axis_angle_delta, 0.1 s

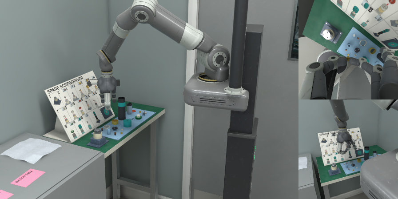R 593 -10 157, 2 -5 -100, 38 -93 5, 4, tips 0 -15 158, 30 100 174, 0 12 160, -30 101 173. Base. Camera -200 1776 899, 29 -90 -34, -95 -30 0

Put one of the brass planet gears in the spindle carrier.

position: 0.8 5.3 -0.7; rotation: 0.00 0.00 1.00 7.0; gripper: 0.0; thumb: 0.0 0.2 -0.1; index: 0.0 0.0 0.0; middle: 0.0 -0.4 -0.2; ring: 0.0 0.0 0.0
base: 0.0 0.0 0.0
